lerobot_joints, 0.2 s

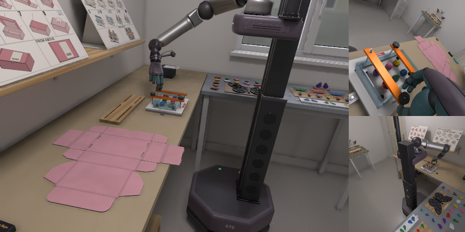R joints 42 107 59 64 -49 59 -110, 507 6 866, 0 1 -100, -37 93 1, 35, tips 15 22 124, 24 71 125, 7 72 125, -10 40 66, -21 39 60. Torso joints 965. Base. Camera 187 1274 1294, 15 -90 -42, -98 -20 7
{"j1.pos": 42.4, "j2.pos": 107.3, "j3.pos": 58.5, "j4.pos": 63.7, "j5.pos": -48.8, "j6.pos": 59.3, "j7.pos": -109.8, "grip.pos": 36, "thumb_x.pos": 15.5, "thumb_y.pos": 22.0, "thumb_z.pos": 124.4, "index_x.pos": 24.3, "index_y.pos": 71.5, "index_z.pos": 125.3, "middle_x.pos": 6.8, "middle_y.pos": 71.6, "middle_z.pos": 125.3, "ring_x.pos": -9.8, "ring_y.pos": 39.8, "ring_z.pos": 66.0, "little_x.pos": -21.2, "little_y.pos": 38.8, "little_z.pos": 59.5, "t1.pos": 965.2, "forward.pos": 0.0, "left.pos": 0.0, "turn_left.pos": 0.0}

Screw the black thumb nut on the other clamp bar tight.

{"j1.pos": 42.4, "j2.pos": 107.4, "j3.pos": 58.6, "j4.pos": 63.5, "j5.pos": -48.7, "j6.pos": 59.2, "j7.pos": -109.6, "grip.pos": 34, "thumb_x.pos": 15.4, "thumb_y.pos": 24.5, "thumb_z.pos": 124.4, "index_x.pos": 23.8, "index_y.pos": 69.0, "index_z.pos": 125.3, "middle_x.pos": 6.8, "middle_y.pos": 69.1, "middle_z.pos": 125.3, "ring_x.pos": -9.8, "ring_y.pos": 39.8, "ring_z.pos": 66.1, "little_x.pos": -20.9, "little_y.pos": 38.8, "little_z.pos": 59.5, "t1.pos": 965.2, "forward.pos": 0.1, "left.pos": -0.2, "turn_left.pos": 0.0}
